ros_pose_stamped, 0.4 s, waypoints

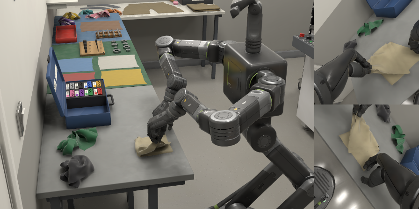R 356 -89 868, -16 -7 -98, 91 37 -17, 27, tips 15 26 125, 24 67 125, 6 68 126, -10 41 66, -21 39 59. L 433 90 931, 5 -1 -100, -97 26 -5, 0, tips 14 -39 125, 24 -47 125, 6 -49 126, -10 -43 56, -22 -42 51. Base. Camera 713 1536 1808, -17 -88 -44, -98 20 -1
right_pose: {position: {x: 0.3558, y: -0.0892, z: 0.8683}, orientation: {x: -0.557, y: -0.826, z: 0.072, w: 0.048}}
right_gripper: {position: 0.0266}
right_thumb: {thumb_x: 0.0150, thumb_y: 0.0259, thumb_z: 0.1246}
right_index: {index_x: 0.0239, index_y: 0.0672, index_z: 0.1251}
right_middle: {middle_x: 0.0063, middle_y: 0.0677, middle_z: 0.1257}
right_ring: {ring_x: -0.0102, ring_y: 0.0407, ring_z: 0.0658}
right_little: {little_x: -0.0215, little_y: 0.0387, little_z: 0.0593}
left_pose: {position: {x: 0.4326, y: 0.0903, z: 0.9311}, orientation: {x: -0.610, y: 0.792, z: -0.020, w: 0.016}}
left_gripper: {position: 0.0000}
left_thumb: {thumb_x: 0.0136, thumb_y: -0.0393, thumb_z: 0.1255}
left_index: {index_x: 0.0242, index_y: -0.0471, index_z: 0.1247}
left_middle: {middle_x: 0.0064, middle_y: -0.0488, middle_z: 0.1261}
left_ring: {ring_x: -0.0097, ring_y: -0.0435, ring_z: 0.0555}
left_little: {little_x: -0.0219, little_y: -0.0416, little_z: 0.0506}
base: {forward: 0.0000, left: 0.0000, turn_left: 0.000}

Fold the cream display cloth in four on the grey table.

right_pose: {position: {x: 0.3557, y: -0.0893, z: 0.8677}, orientation: {x: -0.557, y: -0.826, z: 0.073, w: 0.048}}
right_gripper: {position: 0.0269}
right_thumb: {thumb_x: 0.0149, thumb_y: 0.0260, thumb_z: 0.1246}
right_index: {index_x: 0.0244, index_y: 0.0689, index_z: 0.1254}
right_middle: {middle_x: 0.0064, middle_y: 0.0674, middle_z: 0.1252}
right_ring: {ring_x: -0.0103, ring_y: 0.0407, ring_z: 0.0660}
right_little: {little_x: -0.0211, little_y: 0.0387, little_z: 0.0593}
left_pose: {position: {x: 0.4664, y: 0.0899, z: 0.9562}, orientation: {x: -0.610, y: 0.792, z: -0.020, w: 0.017}}
left_thumb: {thumb_x: 0.0195, thumb_y: -0.0785, thumb_z: 0.1052}
left_index: {index_x: 0.0178, index_y: -0.0315, index_z: 0.1171}
left_middle: {middle_x: 0.0037, middle_y: -0.0301, middle_z: 0.1146}
left_ring: {ring_x: -0.0098, ring_y: -0.0437, ring_z: 0.0554}
left_little: {little_x: -0.0212, little_y: -0.0409, little_z: 0.0513}
base: {forward: 0.0000, left: 0.0001, turn_left: 0.000}
